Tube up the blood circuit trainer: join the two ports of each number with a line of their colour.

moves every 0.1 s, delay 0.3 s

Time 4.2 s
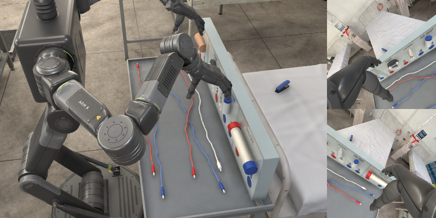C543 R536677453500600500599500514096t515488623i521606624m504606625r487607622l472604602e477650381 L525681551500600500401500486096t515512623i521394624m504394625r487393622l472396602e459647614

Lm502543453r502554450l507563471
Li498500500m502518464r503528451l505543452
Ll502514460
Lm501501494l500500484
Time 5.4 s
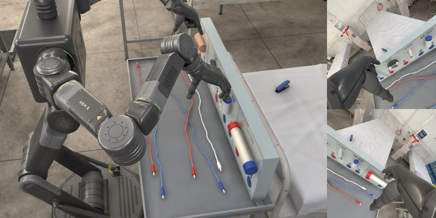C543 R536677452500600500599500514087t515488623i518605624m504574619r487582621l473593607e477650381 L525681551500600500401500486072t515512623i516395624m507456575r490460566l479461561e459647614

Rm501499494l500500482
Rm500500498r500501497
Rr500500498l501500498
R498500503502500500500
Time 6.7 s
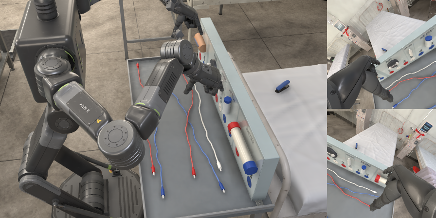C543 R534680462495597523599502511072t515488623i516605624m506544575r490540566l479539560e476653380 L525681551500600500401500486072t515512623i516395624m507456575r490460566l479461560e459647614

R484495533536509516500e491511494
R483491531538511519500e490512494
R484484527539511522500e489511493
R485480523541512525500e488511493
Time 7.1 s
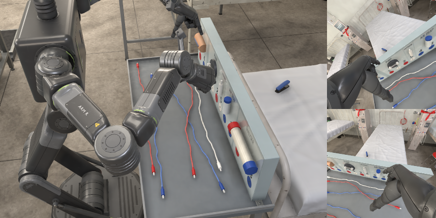C543 R529680475486580559599514504072t515488623i516605624m506544575r490540566l479539560e473656378 L525681551500600500401500486072t515512623i516395624m507456575r490460566l479461560e459647614

R488476519543512528500e488511493
R492471514543510528500e490508494
R497468508543508527500e493508497
R502465504542507525500e496507498
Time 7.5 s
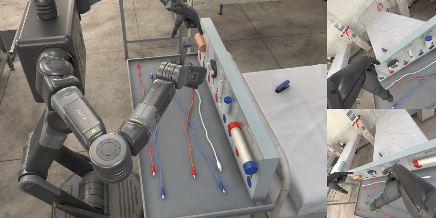C543 R523674488481532593591541504072t515488623i516605624m506544575r490540566l479539560e469661375 L525681551500600500401500486072t515512623i516395624m507456575r490460566l479461560e459647614

R508463499542508524500e500506501
R513462494542508523500
R517464488544508525500
R522468480547509530500
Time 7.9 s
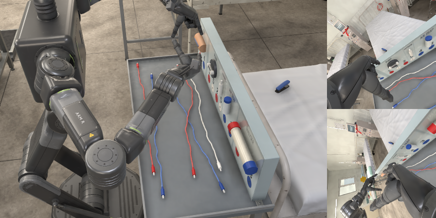C543 R522659492493470595572565526072t515488623i516605624m506544575r490540566l479539560e466664374 L525681551500600500401500486072t515512623i516395624m507456575r490460566l479461560e459647614

R525475472548510534500
R526486466550509538500e504511506
R525500462552509541500e503512505
R522515462550509541500e502514506
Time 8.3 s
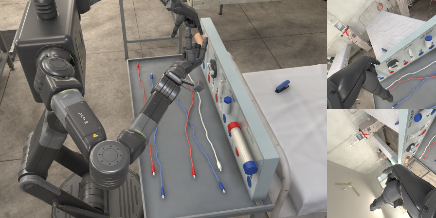C543 R530643486523424561553562558072t515488623i516605624m506544575r490540566l479539560e468666376 L525681551500600500401500486072t515512623i516395624m507456575r490460566l479461560e459647614

R518528464547510540500e501516506
R513539467544512538500e501515505
R505546471539513536500
R498550475535514535500
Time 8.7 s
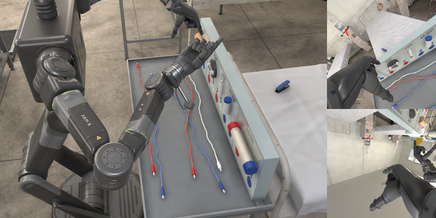C543 R542643469570429501534534588072t515488623i516605624m506544575r490540566l479539560e469671378 L525681551500600500401500486072t515512623i516395624m507456575r490460566l479461560e459647614

R491550480531514532500
R486548484526514529500
R482545487522514527500
R480540489518513524500e501506505
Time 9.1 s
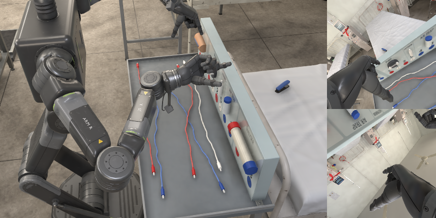C543 R547663455590484460540502591072t515488623i516605624m506544575r490540566l479539560e469677380 L525681551500600500401500486072t515512623i516395624m507456575r490460566l479461560e459647614

R479534492515512521500
R479529494512510518500
R481523496509509515500
R484516497506507511500
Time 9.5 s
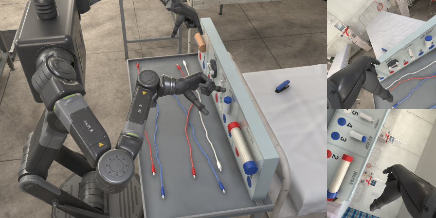C543 R540683449579532447558492581072t515488623i516605624m506544575r490540566l479539560e468681381 L525681551500600500401500486072t515512623i516395624m507456575r490460566l479461560e459647614

R488511497504505508500
R493506498502503505500
R497502499
hold
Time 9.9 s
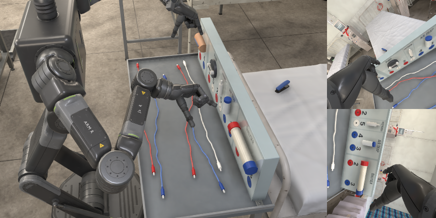C543 R532694447562554444569496572072t515488623i516605624m506544575r490540566l479539560e468683382 L525681551500600500401500486072t515512623i516395624m507456575r490460566l479461560e459647614

hold
hold
R499498501
R498497501
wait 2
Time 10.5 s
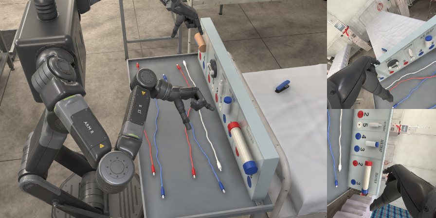C543 R531696446558558443571498570072t515488623i516605624m506544575r490540566l479539560e468684383 L525681551500600500401500486072t515512623i516395624m507456575r490460566l479461560e459647614

hold
R500503500501501500500t500505501i500495501 L498504504502500500500t500495501i500505501
R502507500501502499500t500511501i500489501 L498510508504500500500t500489501i500511501
R504515501500504499500t500512501i500489501 L497519516506500501500t500489501i500511501
R506521502500506500500t500513500i500488500 L496526522509500501500t500487500i500512500
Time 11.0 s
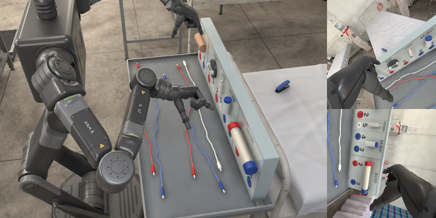C543 R530696447558558443571498570072t515488623i516605624m506544575r490540566l479539560e468684383 L525681551500600500401500486072t515512623i516395624m507456575r490460566l479461560e459647614

R507526502500507500500t500512500i500487500 L495532526511499501500t500488500i500513500
R508526502500508500500t500513500i500487500 L495535527512499501500t500487500i500513500
R508527502500508500500t500514500i500487500 L496534527512499501500t500487500i500513500
R509527501500508499500t500512500i500488500 L496535527512500501500t500488500i500512500
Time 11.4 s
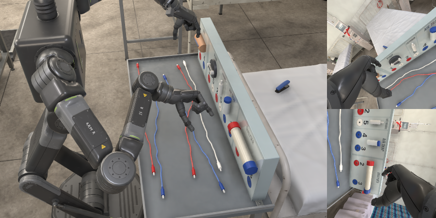C543 R532702447556558441574497567053t515501624i516593625m506544575r490540566l479539560e468687385 L524688557499600508401500486053t515500624i516407625m507456575r490460566l479461560e457650616

R508527501500508499500t500510500i500488500e502512513 L495534527512500501500t500490500i500512500e493508505
R507526501500509499500t500508500i500489500 L494534527513500501500t500491500i500511500
R505525501501509500500t500509500i500496500 L494534528514499501500t500491500i500504500
R504525501501510500500t500502500i499496500 L494536527515499501500t500492500i500504500
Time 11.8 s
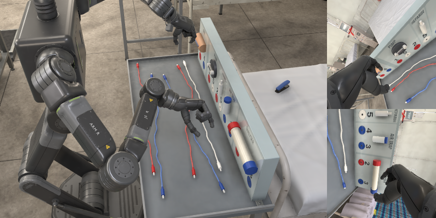C543 R536713447549558435581497558029t515517624i516576625m506544575r490540566l479539560e469694391 L523702569497597524401501485029t515484624i516424625m507456575r490460566l479461560e454655618

R504524500500510499500t500503500 L493535526516499501500t501490498i501512497m500500499r500500499l500499499
R504524500500511499500t500504499i500496499 L493535526516499501500t499500500i500501500m499500500r500499500l500499500
R503524500500511500500t502521494i503481494m500500498r500500498l500500498 L493534527516499502500t500492498i500507498m500500499r500500499e503511496
R503524501501511500500t500501500i500499500m500500499r501500500l500500499 L493535527516499502500t502479492i503518493m500500497r500500498l500500498
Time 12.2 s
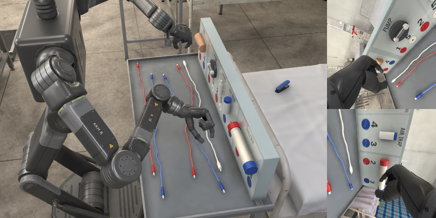C543 R538723447540558430588496547015t515526624i516567625m506544574r490540566l479539560e470699397 L521716580495591542401502484014t515474624i516433625m507456575r490460566l479461560e452659619

R504524501501510499500t501512496i502488496m500500498r500500499l500500499 L494534527516500501500t500497500i500501500m500501500r499500500l500501500
R505524500500510499500t499491503i498510503m500500501r500500501l500500501 L496535526515500501500t499508503i498491503m500500501r500500501
R508525500500509500500 L501533526514500501500t499512504l500500501
R512525501500507500500e505506518 L507532525512499501500m500500501
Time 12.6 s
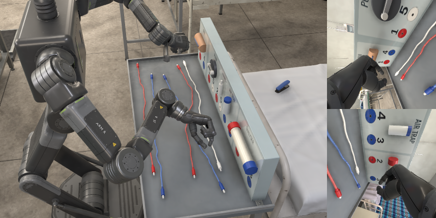C543 R539734447529558424594496533000t516538622i517555622m506544573r490540565l479539559e470705404 L519730592492579561401503483000t516463622i517444623m506456573r490460565l479460559e453664618

R515525501501506499500e506504518 L513529523510500501500i500498500
R516524501501505499500 L515526521508500500500
R512519501501503500500 L512519516506500500500
R507512501500502500500 L508512510
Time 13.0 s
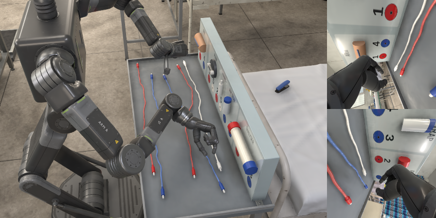C543 R543744448520558421598495521009t515530624i515564625m506544574r490540566l478539560e471709412 L519744603490566575401504484009t515470625i515436625m506456574r490460566l478461559e455671615

R503506500 L504505505502500500500
hold
hold
hold
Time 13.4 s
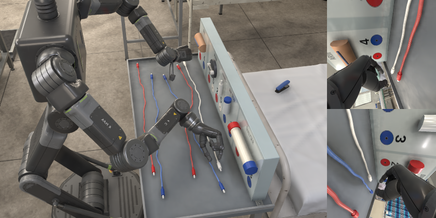C543 R548752448516559421599495515010t515529625i515564625m506544574r490540566l478539560e473710418 L524752611489559580401505483010t515471625i515436625m506456575r490460566l478461559e458676610

hold
hold
L499498499
R499499499
hold
L499498499
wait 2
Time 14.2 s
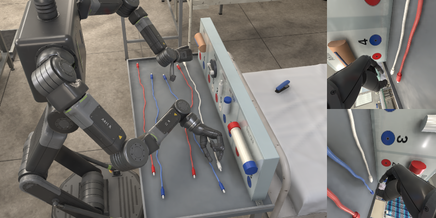C543 R548753448516559420599494515010t515529625i515564625m506544574r490540566l478539560e473711419 L524753611489558580401505484010t515471625i515436625m506456575r490460566l478461559e458677610

R503503500 L502502500e504499497
R506507500 L504507501
R509513501500501500500 L507512502
R510516501 L507516502
R508517502 L506516502
R504514501 L502515500
